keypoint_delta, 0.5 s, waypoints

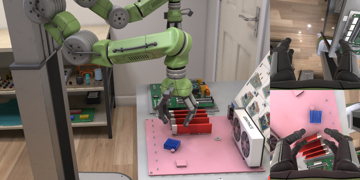R 114 510 905, 3 100 0, -91 2 40, 50, tips 18 -33 147, 18 33 147, -18 33 147, -18 -33 147. L 173 420 1534, 0 100 0, 6 0 -100, 126, tips 18 74 147, 18 -74 147, -18 -74 147, -18 74 147. Base. Camera 588, -2 41 91, 100 4 0

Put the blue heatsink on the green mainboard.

R480535459502499492497500502t500500500i500500500m500499500r500500500 L500500500 B500500500
